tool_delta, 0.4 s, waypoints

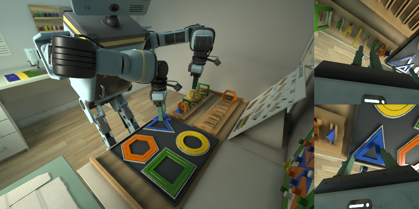R 23 387 562, 11 99 -10, -18 -8 -98, 74. L 198 311 711, -2 100 7, -39 6 -92, 20. Base. Camera 1253, 0 51 86, 100 1 0

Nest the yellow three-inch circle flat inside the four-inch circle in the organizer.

R485502521508486500494 L498459521494506535500
